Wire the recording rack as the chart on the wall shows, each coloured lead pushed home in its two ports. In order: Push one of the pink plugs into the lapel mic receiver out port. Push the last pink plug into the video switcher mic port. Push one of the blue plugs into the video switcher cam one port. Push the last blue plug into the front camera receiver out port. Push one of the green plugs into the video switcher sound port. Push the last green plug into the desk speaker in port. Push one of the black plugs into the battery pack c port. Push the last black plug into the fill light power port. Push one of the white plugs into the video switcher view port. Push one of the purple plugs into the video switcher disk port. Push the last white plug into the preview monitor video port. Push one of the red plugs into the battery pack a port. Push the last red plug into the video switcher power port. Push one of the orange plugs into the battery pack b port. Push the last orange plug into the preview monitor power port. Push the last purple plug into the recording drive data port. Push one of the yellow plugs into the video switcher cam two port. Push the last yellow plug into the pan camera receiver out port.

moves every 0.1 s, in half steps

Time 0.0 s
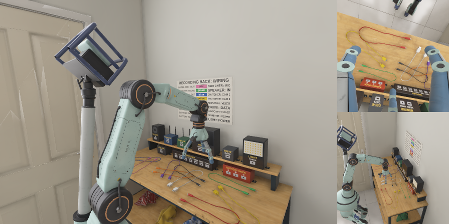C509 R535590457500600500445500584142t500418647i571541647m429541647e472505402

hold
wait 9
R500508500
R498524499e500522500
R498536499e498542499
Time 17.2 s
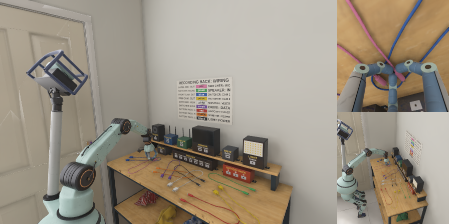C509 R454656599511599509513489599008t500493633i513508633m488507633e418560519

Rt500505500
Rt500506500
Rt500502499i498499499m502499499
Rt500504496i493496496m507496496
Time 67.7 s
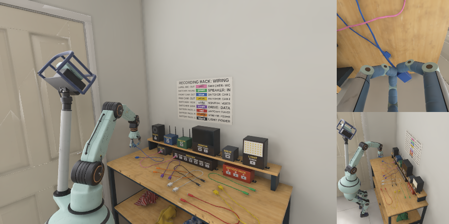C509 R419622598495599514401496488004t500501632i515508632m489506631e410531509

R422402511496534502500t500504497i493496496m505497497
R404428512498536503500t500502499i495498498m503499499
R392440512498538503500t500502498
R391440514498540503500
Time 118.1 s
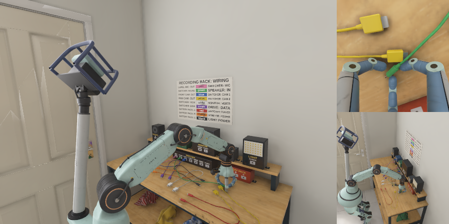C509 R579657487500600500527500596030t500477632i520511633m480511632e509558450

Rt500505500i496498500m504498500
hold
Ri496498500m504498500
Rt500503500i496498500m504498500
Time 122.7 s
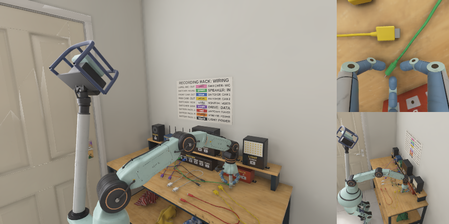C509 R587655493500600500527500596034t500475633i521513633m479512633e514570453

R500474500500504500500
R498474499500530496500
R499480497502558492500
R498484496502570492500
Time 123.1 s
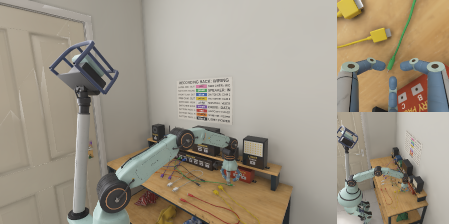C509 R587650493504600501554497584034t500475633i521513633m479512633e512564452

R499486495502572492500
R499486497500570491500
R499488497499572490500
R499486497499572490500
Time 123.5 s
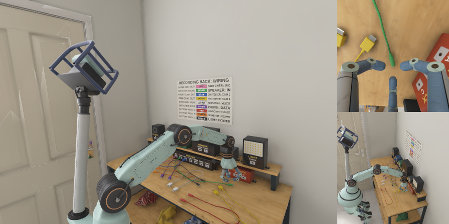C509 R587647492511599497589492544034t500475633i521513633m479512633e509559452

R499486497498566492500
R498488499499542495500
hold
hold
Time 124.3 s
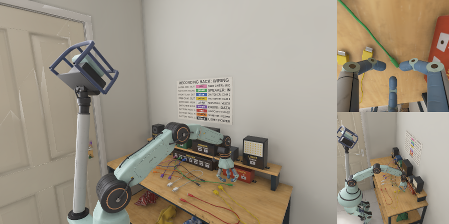C509 R584648492512599493598489516032t500476633i521512633m479512633e507557453

R483532502500506500500
R490530501500504500500
R497526501
R500522500
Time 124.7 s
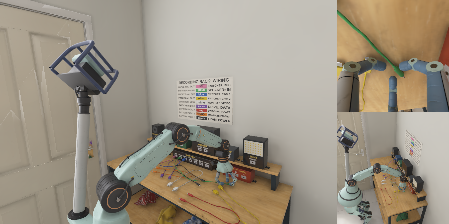C509 R582655492512599493598489513031t500477632i520512633m480512633e507558454

R500516500
R500510500
hold
hold
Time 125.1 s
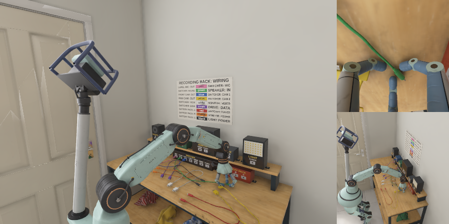C509 R582656492512599493599489513031t500477632i520512633m480512633e507559455

Rt500502501i497498500m503498500
Rt500504501i496498500m504497500
Ri496498500m504497500
Rt500503500i496498500m504497500
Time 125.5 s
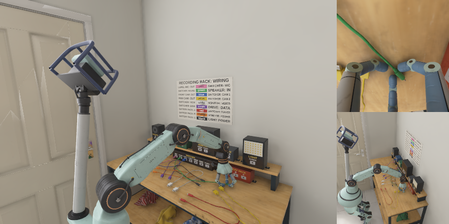C509 R582656492512599493599489513022t500481632i517510633m483510633e507559455

Rt500503500i496497500m504497500
Rt500503500i496497500m504498500
R500502500t500503500i496497500m505498500
Rt500504501i495498500m505498500
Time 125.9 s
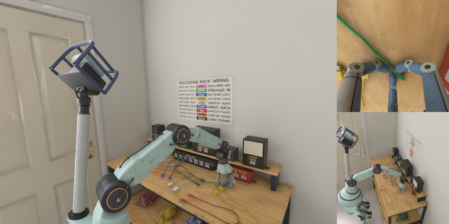C509 R582656492512599493598489513013t500485632i512507633m488507633e507559455

Ri498499500m505497500
Rt500504500i500501499m500500499
Rt500505500m499501499
Rt500505500
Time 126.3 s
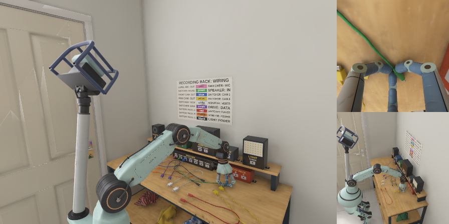C509 R582656492512599493598489513010t500490632i513507633m488506633e507559455

Rt500505500
Rt500505500
Rt500505500
Rt500505500
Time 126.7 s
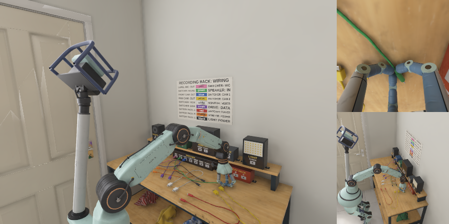C509 R582656492512599493598489513007t500495633i513508633m488507633e507559455

Rt500505500i500499500
Rt500503498i496497498m504498498
Rt500505495i492494495m509495495
Rt500508493i488491492m512493492
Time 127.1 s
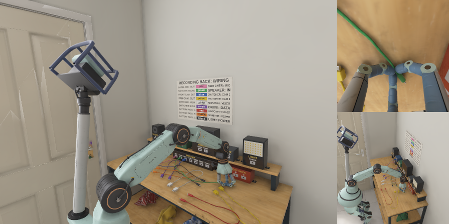C509 R582656492512599493598489513002t500497632i511508632m491505631e507559455

Rt500506495i491494494m508496495
R500490500t500505496i493495495m505497496
R500476500t500503498i496496498m503498499
R500458500
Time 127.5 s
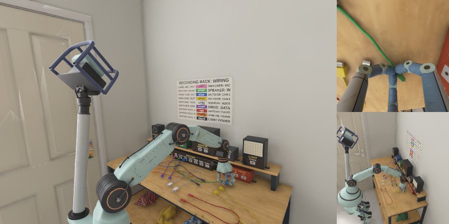C509 R582653492512599493598489513002t500497633i511507632m491505631e507558454

R500448500
R500464500t500504497i495496497
R500484500
hold
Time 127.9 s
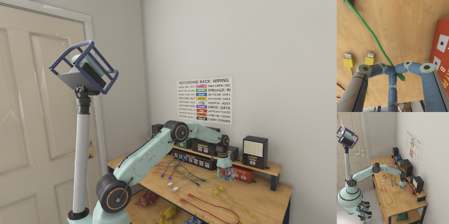C509 R582646492512599493598489513002t500497633i511507633m491505632e505555453

hold
hold
R471472507500496500500
R440440516500492500500
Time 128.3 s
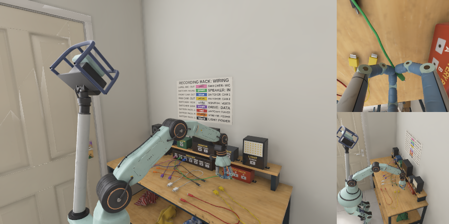C509 R578642494513599493598489515002t500497633i511507633m491505632e503552453

R421418522501484498500
R414412522499478497500
R411412523498474499500
R409412526498470499500
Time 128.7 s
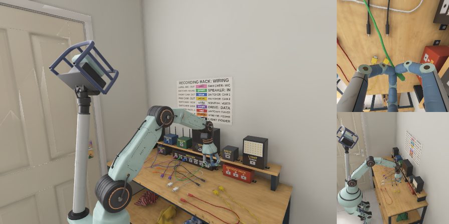C509 R559623499516599495594486532002t500497633i511507633m491505632e488535450

R407418530498468499500
R404422535501466498500
R402428543501464498500
R401436549500464500500
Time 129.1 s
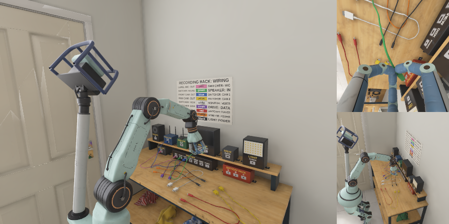C509 R538606508519598500582484556002t500497633i511507633m491505632e473523444

R399444556500464500500
R401450561501464498500
R398458566501462498500
R399466569501462498500
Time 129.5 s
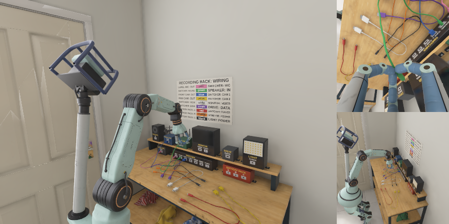C509 R516596522520598506562482576002t500497633i511507633m491505632e463519442

R399468572501464498500
R398468573503464499500
R398468573503466499500
R398468573503468499500
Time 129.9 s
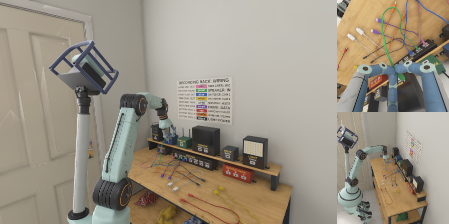C509 R493589538520597513540480589002t500497633i511507633m491505632e458519446

R399468572503470499500
R400470570502472501500
R411472564502476501500
R426478552502484501500
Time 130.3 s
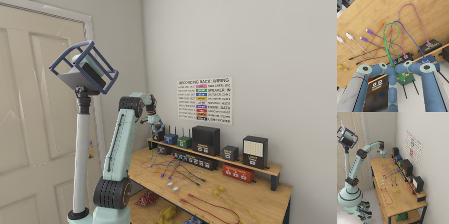C509 R473582553518597517522479595002t500497633i511507633m491505632e453523454

R457488531502492501500
R488498509
R500500500502498501500
hold
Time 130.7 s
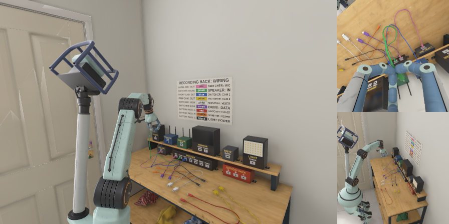C509 R469581555517597518519478596002t500497633i511507633m491505632e451524457

hold
hold
hold
hold
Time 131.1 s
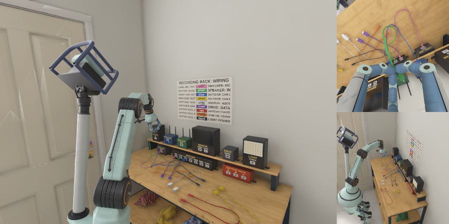C509 R469581555517597519519478596002t500497633i511507633m491505632e451524457

hold
hold
B500502500
B500506500
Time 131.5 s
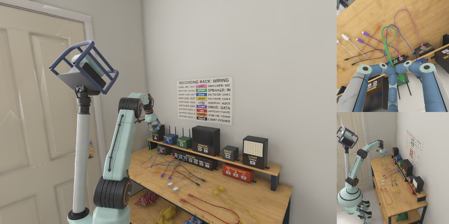C509 R469581555516597519519478596002t500497633i511507633m491505632e451524457

B500510500
B500514500
B500518500
B500521500
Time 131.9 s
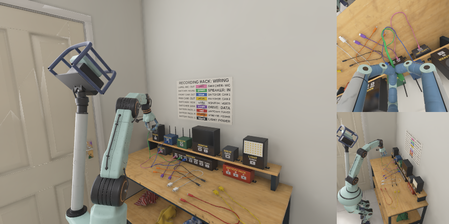C509 R464581560517597519519478596002t500497633i511507633m491505632e446524461

R499500502 B500524500
B500528500
B500531500
B500533500
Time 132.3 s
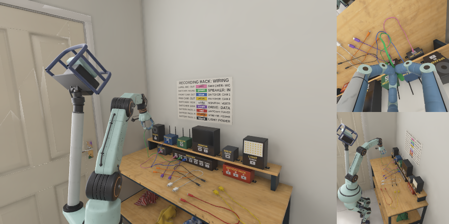C509 R454581569517597519519478596002t500497633i511507633m491505632e438524469

B500534500
B500536500
B500537500
B500537500
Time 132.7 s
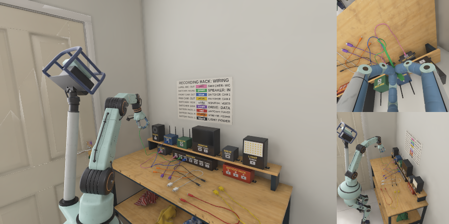C509 R443581580517597519519478596002t500497633i511507633m491505632e426524480

B500537500
B500537500
B500536500
B500535500
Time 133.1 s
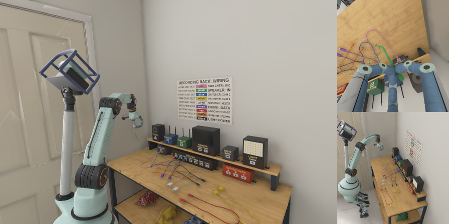C509 R431581590517597519519478596002t500497633i511507633m491505632e414524491

B500533500
B500531500
B500528500
B500525500
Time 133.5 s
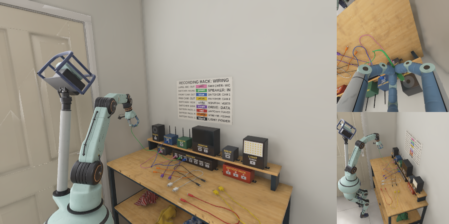C509 R421581599517597518519478596002t500497633i511507633m491505632e404524500

B500522500
B500518500
B500513500
B500510500
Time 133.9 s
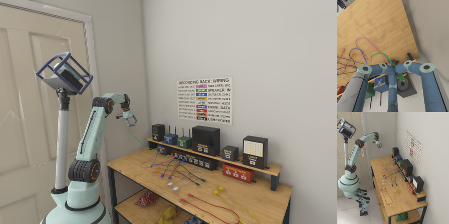C509 R415581604517597518519478596002t500497633i511507633m491505632e398524506

B500506500
hold
hold
hold
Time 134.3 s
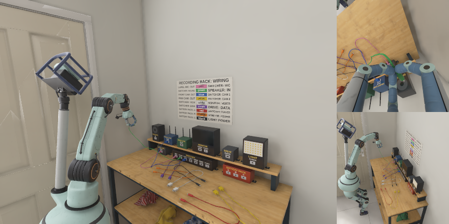C509 R415581605517597519519478596002t500497633i511507633m491505632e396524507

hold
hold
hold
R483536513
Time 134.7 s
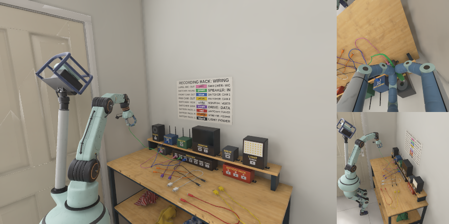C509 R414582605517597519520478596002t500497633i511507633m491505632e396524507

R468576528
R472600537
R489604535
R540590523
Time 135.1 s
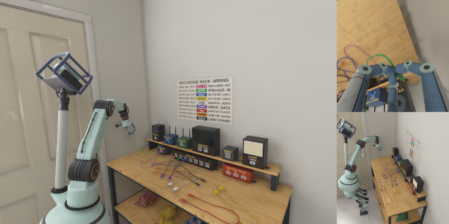C509 R411604613517597518519479596002t500497633i511507633m491505632e395529514

R593568511
R619552505
R623546506
R609538514
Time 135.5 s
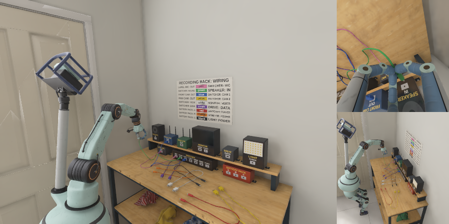C509 R436615614516597518520479596002t500497633i511507633m491505632e405536519

R595532524
R570524531
R546516528
R522506517
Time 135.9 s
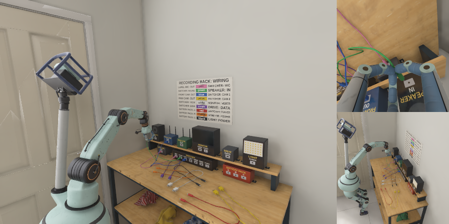C509 R450620620516597518519479596002t500497633i511507633m491505632e412546527

hold
hold
hold
R505502512
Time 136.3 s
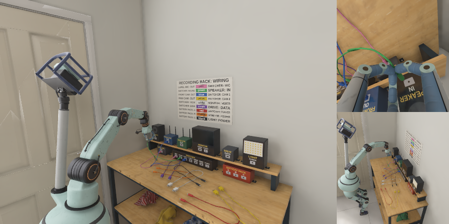C509 R450620621517597519519478596002t500497633i511507633m491505632e412547527

R509504524497500501500
R513506526
R510506522
R505502512500498500500
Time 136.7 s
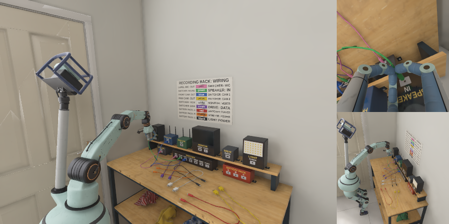C509 R453621625516597517519480596002t500497633i511507633m491505632e414555532

hold
R500500500500500500500
R500500500
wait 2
R503502502500498500500
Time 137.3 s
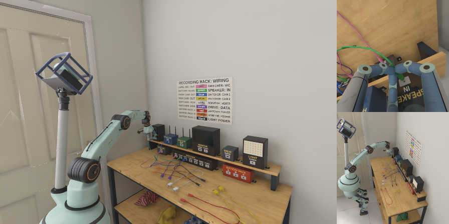C509 R453621626516597517519480596002t500497633i511507633m491505632e414557533

R506502501500496500500
R508504502
R507502504
R504502505
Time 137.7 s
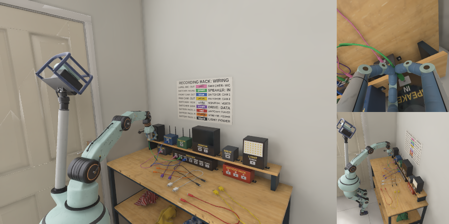C509 R454622626515597517517480596002t500497633i511507633m491505632e415558534

R502502504i495496496m504498497
R502500504t500505497i494496496m505497497
R504498505501500498500t500506496i493496495m505497496
R502498504508500493500i492495495m506497496
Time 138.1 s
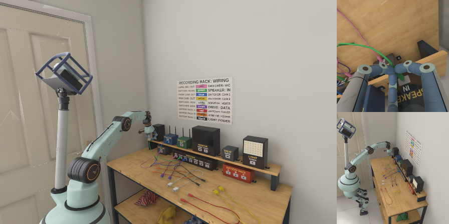C509 R455622627517597518517479596001t500497633i511507633m491505632e415560534

R502500501517500487500t500507495i492495494m507497495
R502498501520500481500i491494494m507496495
R502498504520500481500t500508494i490494493m508496494
R504498505519500483500i489494492m509496494
